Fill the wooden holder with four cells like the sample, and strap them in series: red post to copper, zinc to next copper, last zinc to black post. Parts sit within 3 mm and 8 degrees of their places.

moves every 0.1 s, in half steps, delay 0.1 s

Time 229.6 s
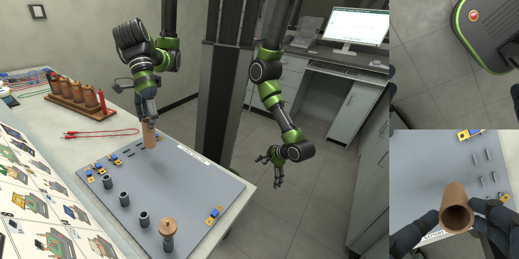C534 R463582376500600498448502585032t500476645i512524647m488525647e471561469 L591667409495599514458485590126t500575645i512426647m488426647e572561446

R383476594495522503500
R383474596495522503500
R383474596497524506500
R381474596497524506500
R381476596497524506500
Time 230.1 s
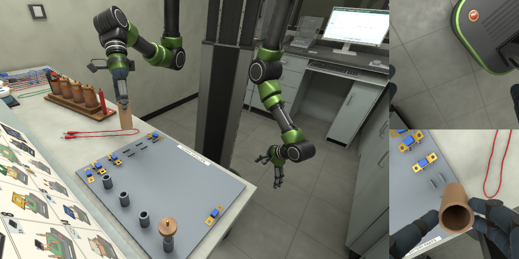C534 R440577394499600495462504592032t500476645i512524647m488525647e474561479 L591667409495599514458485590126t500575645i512426647m488426647e572561446

R381476596497524506500
R383474596497524508500
R383474596499524508500
R381474596499522508500
R381474594499522506500
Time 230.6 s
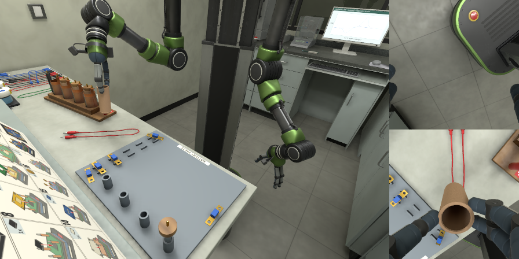C534 R415571415494600493479506598032t500476645i512524647m488525647e475561478 L591667409495599514458485590126t500575645i512426647m488426647e572561446

R381476594501524506500
R379476594501524506500
R381476596503524505500
R381474596503524505500
R381474596504524503500
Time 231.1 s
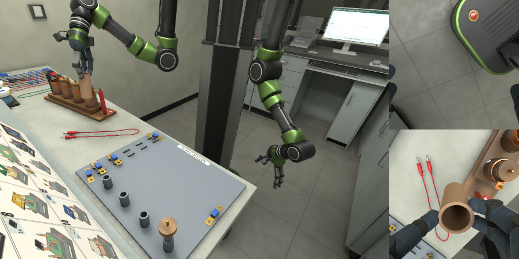C534 R393567431490599493493506600032t500476645i512524647m488525647e466561474 L591667409495599514458485590126t500575645i512426647m488426647e572561446

R381472596504524501500
R381472596502524498500
R381472594502524498500
R383474594503524496500
R383474594503524494500
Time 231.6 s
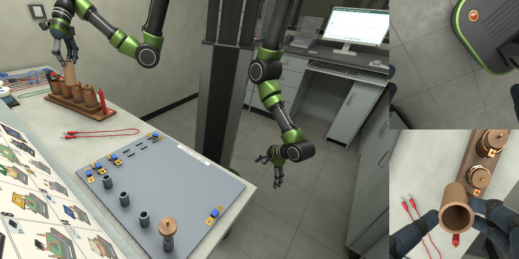C534 R367562452490599497511504599032t500476645i512524647m488525647e443556475 L591667409495599514458485590126t500575645i512426647m488426647e572561446

R383472594503522492500
R383472594503522492500
R383472594503522492500
R390482589501522492500
R402496581501520492500
